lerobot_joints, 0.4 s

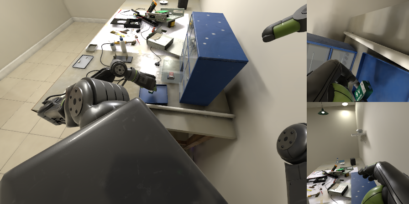R joints 80 -16 -16 128 46 -115 76, 291 92 1243, 1 81 -59, 87 29 41, 96, tips 15 -12 123, 21 106 124, 4 106 125, -13 107 122, -28 104 102. L joints -49 38 49 137 85 -61 -73, 282 364 804, 47 16 -87, -45 89 -8, 12, tips 15 -27 124, 15 -63 125, 6 -45 63, -10 -43 56, -22 -42 51. Torso joints 318. Camera 61 57 1272, 32 42 -85, 80 -60 0
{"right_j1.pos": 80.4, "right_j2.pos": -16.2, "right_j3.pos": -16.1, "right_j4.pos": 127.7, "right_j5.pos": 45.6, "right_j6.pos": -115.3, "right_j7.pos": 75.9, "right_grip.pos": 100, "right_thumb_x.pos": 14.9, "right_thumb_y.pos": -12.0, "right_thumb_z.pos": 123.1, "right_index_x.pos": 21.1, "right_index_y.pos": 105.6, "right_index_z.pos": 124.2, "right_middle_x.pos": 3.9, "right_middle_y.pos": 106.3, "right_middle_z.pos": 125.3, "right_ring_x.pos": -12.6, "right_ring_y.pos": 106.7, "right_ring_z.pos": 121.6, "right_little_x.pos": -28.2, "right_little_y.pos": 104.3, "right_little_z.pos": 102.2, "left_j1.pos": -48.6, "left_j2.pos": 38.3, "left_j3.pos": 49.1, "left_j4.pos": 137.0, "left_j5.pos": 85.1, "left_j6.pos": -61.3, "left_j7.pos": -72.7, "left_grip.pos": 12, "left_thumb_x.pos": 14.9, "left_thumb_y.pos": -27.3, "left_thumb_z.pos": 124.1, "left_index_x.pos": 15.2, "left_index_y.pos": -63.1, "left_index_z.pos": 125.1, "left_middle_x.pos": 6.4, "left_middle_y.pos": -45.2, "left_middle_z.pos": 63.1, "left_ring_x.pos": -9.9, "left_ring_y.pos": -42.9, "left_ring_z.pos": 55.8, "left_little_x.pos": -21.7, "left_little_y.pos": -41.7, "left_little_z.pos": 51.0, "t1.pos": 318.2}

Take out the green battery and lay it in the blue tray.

{"right_j1.pos": 80.3, "right_j2.pos": -16.2, "right_j3.pos": -16.1, "right_j4.pos": 127.8, "right_j5.pos": 45.5, "right_j6.pos": -115.3, "right_j7.pos": 76.0, "right_grip.pos": 100, "right_thumb_x.pos": 14.9, "right_thumb_y.pos": -12.0, "right_thumb_z.pos": 123.1, "right_index_x.pos": 21.1, "right_index_y.pos": 105.6, "right_index_z.pos": 124.3, "right_middle_x.pos": 3.9, "right_middle_y.pos": 106.3, "right_middle_z.pos": 125.3, "right_ring_x.pos": -12.6, "right_ring_y.pos": 106.7, "right_ring_z.pos": 121.6, "right_little_x.pos": -28.2, "right_little_y.pos": 104.3, "right_little_z.pos": 102.2, "left_j1.pos": -48.8, "left_j2.pos": 37.8, "left_j3.pos": 48.2, "left_j4.pos": 136.6, "left_j5.pos": 84.6, "left_j6.pos": -60.7, "left_j7.pos": -73.4, "left_grip.pos": 0, "left_thumb_x.pos": 16.1, "left_thumb_y.pos": -42.1, "left_thumb_z.pos": 120.1, "left_index_x.pos": 16.9, "left_index_y.pos": -50.1, "left_index_z.pos": 121.2, "left_middle_x.pos": 6.4, "left_middle_y.pos": -44.8, "left_middle_z.pos": 63.2, "left_ring_x.pos": -10.0, "left_ring_y.pos": -43.1, "left_ring_z.pos": 55.6, "left_little_x.pos": -21.0, "left_little_y.pos": -40.8, "left_little_z.pos": 51.7, "t1.pos": 318.4}
